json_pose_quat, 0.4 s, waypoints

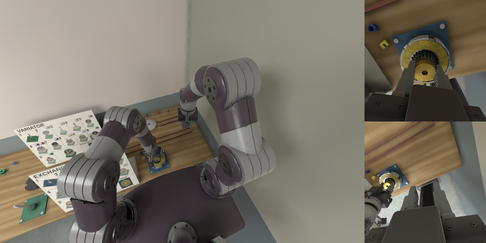R 365 -181 1164, 0 1 -100, -25 -97 -1, 31. L 338 36 939, 0 0 -100, -44 -90 0, 38. Base. Camera 10 -25 1755, 54 -20 -82, -34 -94 0
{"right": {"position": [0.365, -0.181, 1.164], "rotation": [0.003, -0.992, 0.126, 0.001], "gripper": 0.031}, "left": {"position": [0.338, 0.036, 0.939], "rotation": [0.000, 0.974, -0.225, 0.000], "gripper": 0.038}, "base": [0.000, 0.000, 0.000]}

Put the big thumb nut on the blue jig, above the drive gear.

{"right": {"position": [0.365, -0.182, 1.164]}, "left": {"rotation": [0.002, 0.793, -0.610, 0.002], "gripper": 0.025}}
